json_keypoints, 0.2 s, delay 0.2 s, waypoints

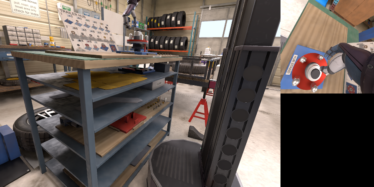R 466 -128 1036, -23 -30 -93, 56 74 -38, 31, tips 13 18 105, 20 61 105, 5 61 106, -8 34 55, -18 33 50. Base. Camera 126 707 891, 29 -91 -30, -95 -32 5
{"arm": {"points": [493.3, -91.9, 1147.3, 451.9, -146.8, 1045.7, 480.3, -109.4, 1026.6], "thumb": [13.0, 17.8, 104.9], "index": [20.4, 61.3, 105.5], "middle": [5.1, 60.9, 105.7], "ring": [-8.3, 34.0, 55.5], "little": [-17.7, 32.8, 50.2]}, "base": [0.0, 0.0, 0.000]}

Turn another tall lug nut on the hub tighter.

{"arm": {"points": [487.5, -80.3, 1144.7, 456.7, -141.7, 1043.1, 477.8, -99.8, 1024.0], "thumb": [13.1, 17.7, 104.9], "index": [20.4, 61.4, 105.5], "middle": [5.1, 61.0, 105.7], "ring": [-8.3, 34.0, 55.0], "little": [-17.2, 32.9, 49.8]}, "base": [0.0, 0.1, 0.001]}
